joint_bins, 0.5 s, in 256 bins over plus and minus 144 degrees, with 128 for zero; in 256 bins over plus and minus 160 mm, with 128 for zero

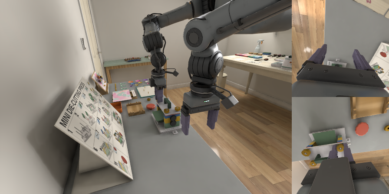R joints 76 19 -102 97 -76 -15 167, 409 -58 116, 0 -1 -100, 2 -100 1, 23. L joints 88 51 -114 119 -68 -13 65, 374 250 146, 0 0 -100, 100 0 0, 83. Torso joints 600. Base. Camera 606 572 439, -18 -89 -42, -97 23 -7

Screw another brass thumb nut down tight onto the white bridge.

128 128 128 128 128 128 126 104 128 128 128 128 128 128 128 226 128 128 128 128
